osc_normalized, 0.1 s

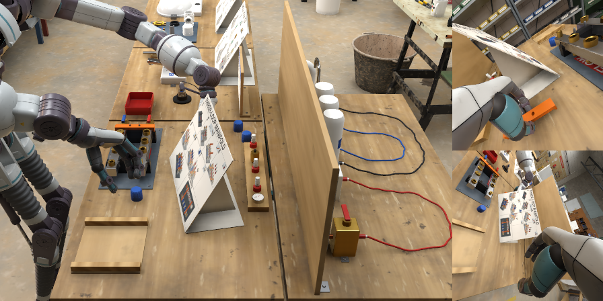R 488 -589 335, 37 -30 -88, 58 82 -4, 52, tips 21 22 153, 30 94 155, 6 94 155. L 688 59 25, 1 0 -100, -10 100 -1, 23, tips 22 -36 153, 30 -79 155, 6 -79 154. Base. Camera 731 -1712 1185, 2 83 -56, 100 -2 1

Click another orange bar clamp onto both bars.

[0.000, 0.000, 0.000, 0.000, 0.000, 0.000, 0.13, 0.000, 0.000, 0.000, 0.000, 0.000, 0.000, 0.000, 0.000, 0.000, 0.000, 0.000, 0.000, 0.000, 0.000, 0.000, 0.93, 0.004, -0.046, -0.016, 0.000, 0.029, -0.012, -0.002, 0.014, -0.006, 0.000, 0.000, 0.000]
